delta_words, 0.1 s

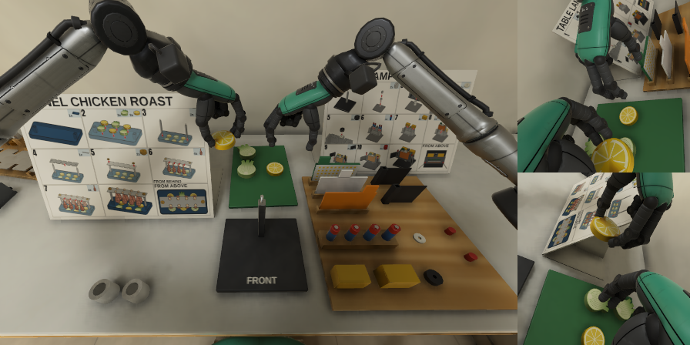R 74 254 353, 0 100 -2, -96 1 27, 70, tips 15 4 124, 24 89 125, 7 89 126, -10 40 66, -21 39 60. L -73 222 334, 0 100 2, -78 2 -63, 42, tips 15 -16 125, 24 -74 125, 6 -73 125, -10 -41 64, -21 -40 58. Base. Head 0 34. Camera 428, 0 71 71, 100 0 0

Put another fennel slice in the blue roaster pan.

R left 43 down 31 away 24 tipaway 1t500501500i500500500m500500500r500500500l500500499 L left 43 up 1 near 35 tipnear 1 cw 13 close 3t500498500i500502500m500502499r500500500l501500500 B500500500 E499500
